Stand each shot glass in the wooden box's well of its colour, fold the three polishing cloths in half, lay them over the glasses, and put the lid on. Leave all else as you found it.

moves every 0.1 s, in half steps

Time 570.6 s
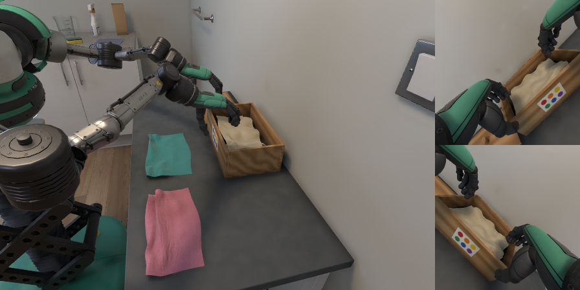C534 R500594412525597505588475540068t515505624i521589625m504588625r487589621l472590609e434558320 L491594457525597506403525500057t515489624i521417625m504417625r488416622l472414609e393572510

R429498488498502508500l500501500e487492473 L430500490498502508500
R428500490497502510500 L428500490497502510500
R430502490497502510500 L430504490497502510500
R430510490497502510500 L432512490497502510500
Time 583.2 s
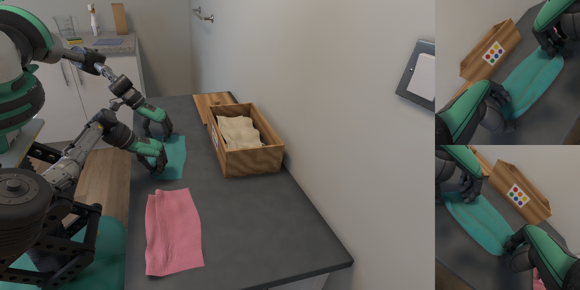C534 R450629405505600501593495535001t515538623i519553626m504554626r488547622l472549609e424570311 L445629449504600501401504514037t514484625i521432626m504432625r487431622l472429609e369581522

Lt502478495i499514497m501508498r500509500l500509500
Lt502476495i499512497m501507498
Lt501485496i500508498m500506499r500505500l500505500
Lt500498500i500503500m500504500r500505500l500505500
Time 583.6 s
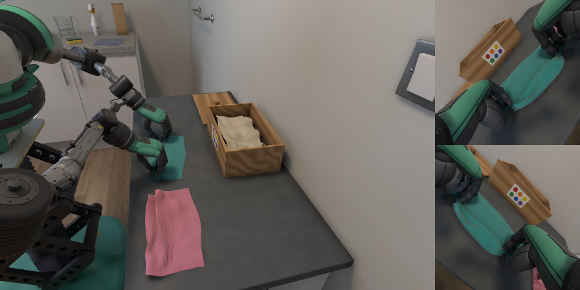C534 R450629405505600501593495535001t515538623i519553626m504554626r488547622l472549609e424570310 L445630449504600501401504514004t516462620i520446622m504440623r487440622l472439609e368581522

Lt499505502i500500501r500505500
Lt499506502i500500501m500502501r500504500l501504500
Lt499506502i500500501r500504500l501504500
hold
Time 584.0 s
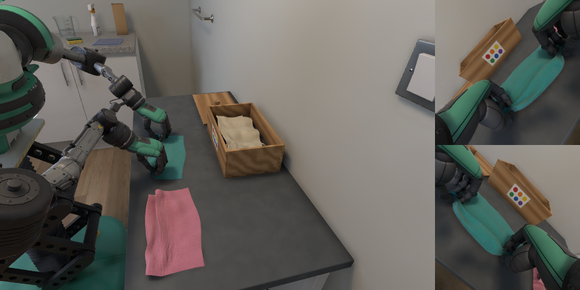C534 R450629405505600501593495535001t515538623i519553626m504554626r488547622l472549609e424570311 L445630449505600501401504514009t515468622i521446624m504442624r487446622l473444609e368581522

Lt500503501i500500501m500502500r500503500l500503500
Lt500502501l500502500
Lm500502501r500502500l500502500
hold
Li500500501r500502500l500502500
Lm500501500
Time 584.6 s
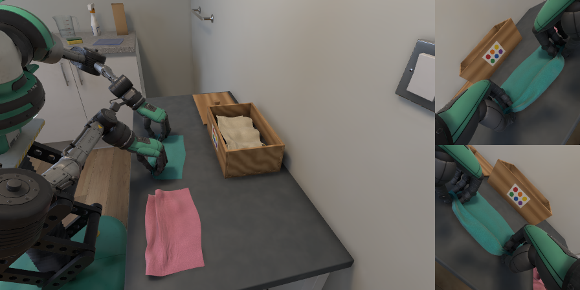C534 R450629405505600501593495535001t515538623i519553626m504554626r488547622l472549609e424570311 L445630449505600501401505514010t515471624i521446625m504444625r487450622l472448609e368581522

Li500501500
Lm500502500r500501500l500501500
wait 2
L498504500500500494500t500495499i500503499m500502499
L496502500503500488500t501487497i500507498m500504498
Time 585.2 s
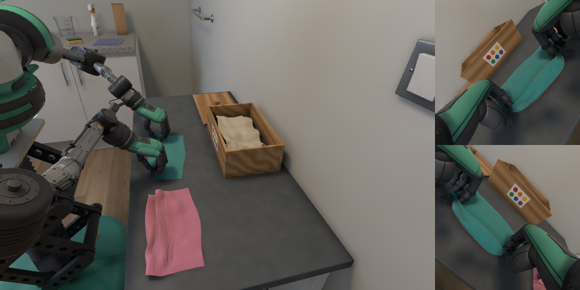C534 R450629405505600501593495535001t515538623i519553626m504554626r488547622l472549609e424570311 L445630449506600501401506514009t515471624i521447625m504446625r487451622l472450609e368581522

L496502500503500490500t502479494i499511496m500506497r500501500
Lt502480493i499510496m500506497l500501500
L502502500i499510496r500502500
Lt502481493i500511496m501506498
Ll500501500
Li500512495
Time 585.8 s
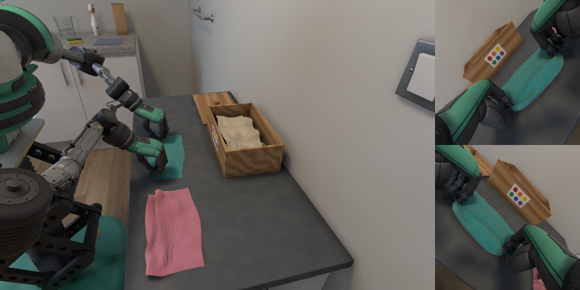C534 R450629405505600501593495535001t515538623i519553626m504554626r488547622l472549609e424570311 L445630449511599502402510514001t516466623i521450625m505449624r487453622l472451609e367581522

Lt502480493m500506498
hold
Lt501479493m500507498
hold
Lt501478492i496512495
Lm501507497
R498504498e504494500 L500500500i497513495
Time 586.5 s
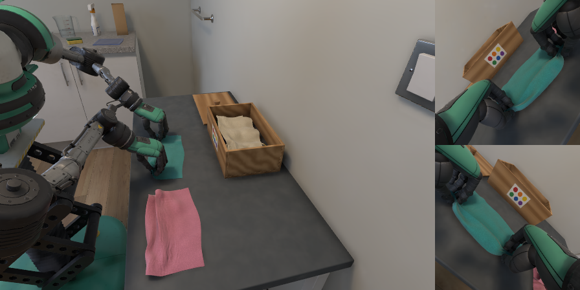C534 R450629405505600501593495535001t515538623i519553626m504554626r488547622l472549609e424570311 L445629449511599502402510514000t515466624i521450625m504450625r487453622l472451609e367581522

R498500498 L500498500m500508497e504494502
R498494500 L500492500t502477491i499513494
R498486500t503520492 L500484500t502476491i496513494m500508496
R498482500 L500482500t502475491m501508496
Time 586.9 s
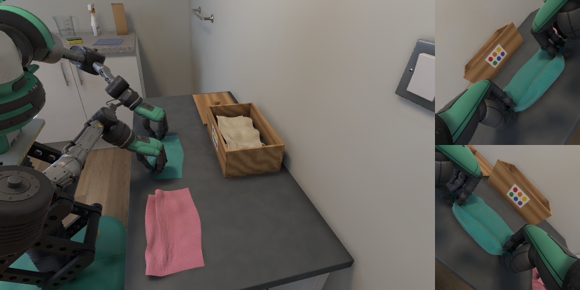C534 R450628405505600501593496535001t515538623i519553626m504554627r488547622l472549609e425569310 L445629449510599502401510514000t516467624i526453625m503450626r487453622l472451609e367580522

R502480500 L502480500i493511495
R504480500 L502482500500498500500
R506480502 L504480500t502477491i494513494m501507496
R508478502500498498500 L506478502500498498500t503477491i499515493
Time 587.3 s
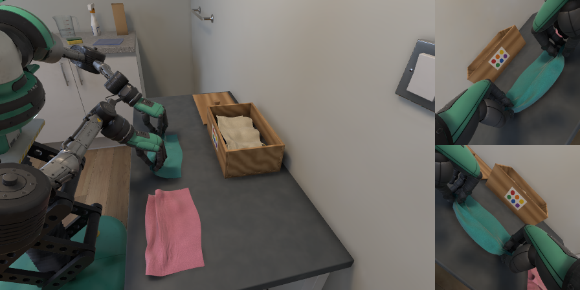C534 R450623405505600501593496535000t515538623i519553626m504553626r488547622l472549609e425568310 L446624449511599502401510513000t515464624i521450626m503452625r487453622l472451609e368579523

R514474505 L510474505m502508496
R518468505500496496500 L514468505500496498500
R522464507500496496500 L518462505
R524460507502494496500 L518460507500496500500
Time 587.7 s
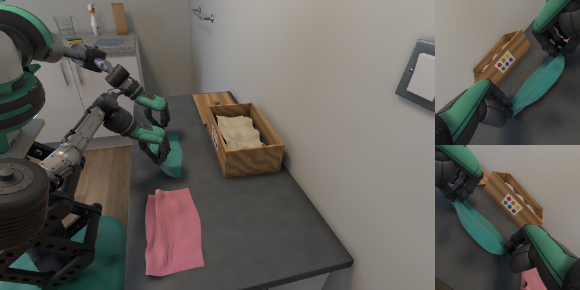C534 R454617406507600501592493538000t515538623i519553626m504553626r488547622l472549609e426565310 L448618450512599502401512511000t513463624i518449626m503451626r487453622l472451609e370578523

R524458507502494496500 L520458507500496498500
R526458505500496494500 L520456507500494498500
R526458505500496494500 L522454507500494498500
R526456507500496494500e508478502 L522456507500496498500
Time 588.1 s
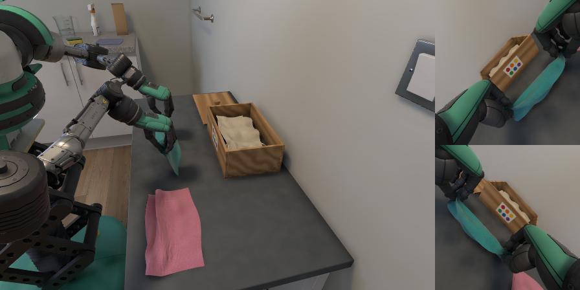C534 R459608408511599502591489541000t515538623i519553626m504553626r488547622l472549609e427562311 L453609451513599503401513507000t514463624i518449626m503451626r487453622l472451609e374576522

R526458505500496496500e508476502 L522456505500496498500
R526458505500496496500 L522456505500498498500e520482499
R526458503502498496500 L522456503500498498500e520482497
R526458503 L522458503500498496500e518484497
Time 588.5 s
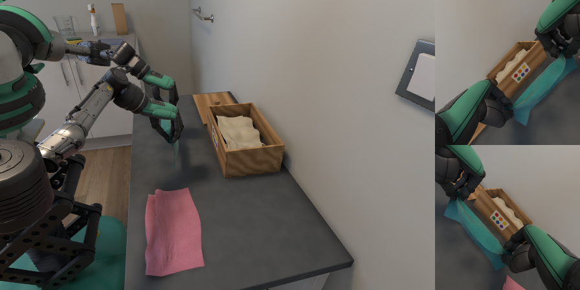C534 R464601409513599502589487543000t515538623i519553626m504553626r488547622l472549609e429558311 L457601452514599503401514506000t514463624i518449626m503451626r487453622l472451609e378572521

R526462503500500498500 L522460501500500496500
R524466503500500496500 L520468501
R520470501 L518470503500500498500
R514476501 L512476501
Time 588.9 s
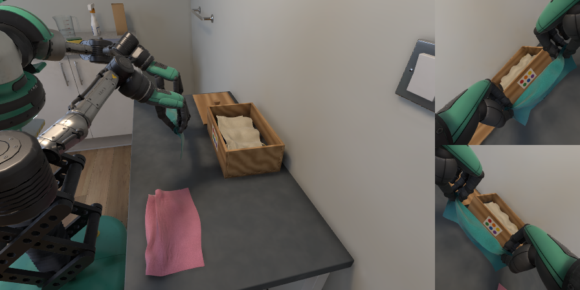C534 R470592410515599503589485543000t515538623i519553626m504553626r488547622l472549609e430555312 L462592453516599503401516505000t514463624i518449626m503451626r487453622l472451609e381570520

R510480501500500498500 L510480501500500498500
R508486500 L506488500
R506494500 L504492500
hold
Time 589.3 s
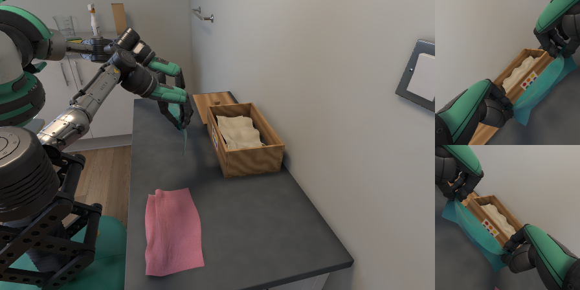C534 R472589410516599503589484543000t515538623i519553626m504553626r488547622l472549609e430555313 L464589453517599503402517505000t514463624i518449626m503451626r487453622l472451609e383569520

R500498500
hold
hold
hold
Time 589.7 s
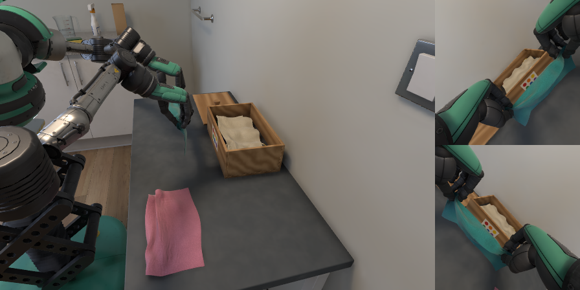C534 R472589410516599503589484543000t515538623i519553626m504553626r488547622l472549609e430554313 L464589453517598503402517505000t514463624i518449626m503451626r487453622l472451609e383569520

hold
hold
hold
hold
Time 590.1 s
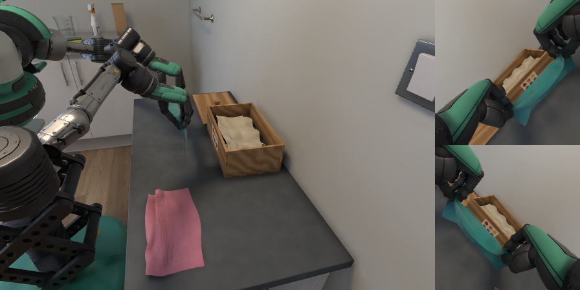C534 R472589410516599503589484543000t515538623i519553626m504553626r488547622l472549609e430554313 L464589453517598503402517505000t514463624i518449626m503451626r487453622l472451609e383569520

R502498500 L502498500
R504496500 L504494500502500498500
R508490500500500498500 L508490502
R510486503 L510486503500500498500
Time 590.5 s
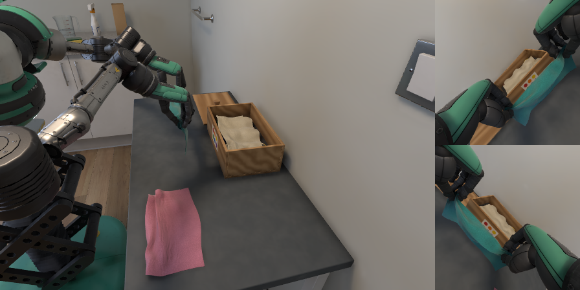C534 R473589410517599503589484543000t515538623i519553626m504553626r488547622l472549609e431554313 L465588453518598504402518506000t514463624i518449626m503451626r487453622l472451609e383569519

R516480503502500496500 L516482503500500498500
R520476505 L520478503500500496500
R526472505500500494500 L524472505500500494500
R528468505500498494500 L528468505502500494500
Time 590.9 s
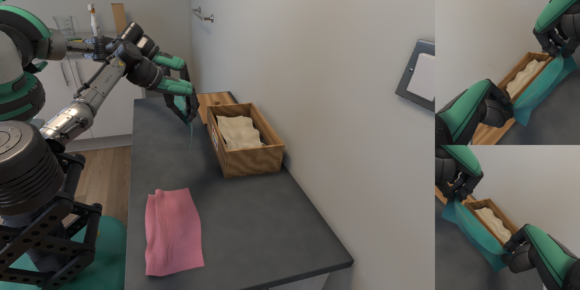C534 R477584411519598504588481543000t515538623i519553626m504553626r488547622l472549609e432553314 L469584454520598504402520505000t513463624i518449626m503451626r487453622l472451609e385568518

R534468506502500494500 L534466508502500494500
R540468508502500492500 L540468508502500494500
R546472508502500492500e507488510 L544474508502500492500
R548478509502500492500 L548480509500500492500
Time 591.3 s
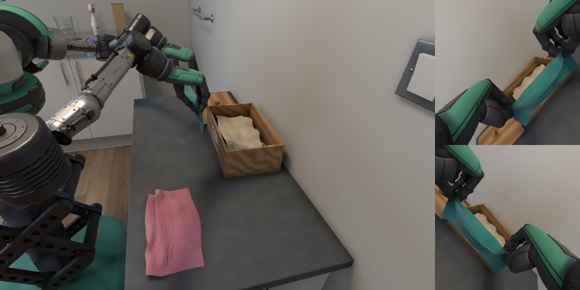C534 R485577412524597505587476543000t515538623i519553626m504553627r488547622l472549609e433551317 L477578456524597506403524506000t513463624i518449626m503451626r487453622l472451609e390566516

R552484509503500490500 L550486511501502490500
R554490511501500490500 L554490511503500490500
R556494511501500490500 L556494511503500490500
R556494511503500490500 L556494511503500490500
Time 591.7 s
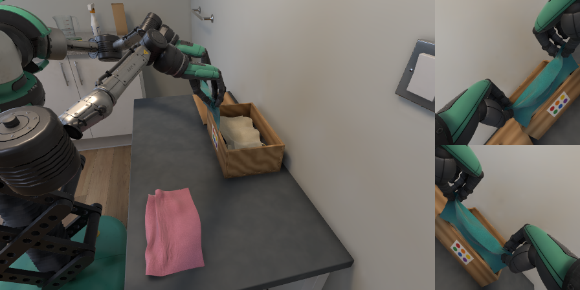C534 R497575415530595506585471543000t515538623i519553626m504553627r488547622l472549609e435551321 L489575458530595507405530507000t513463624i518449626m503451626r487453622l472451609e393565513

R556496509503500490500 L554496511503500490500e517494487
R554494509503500490500 L554494511503500490500
R556496509503500490500e509498520 L554496511501500490500
R556498511503500490500 L556498511501500490500
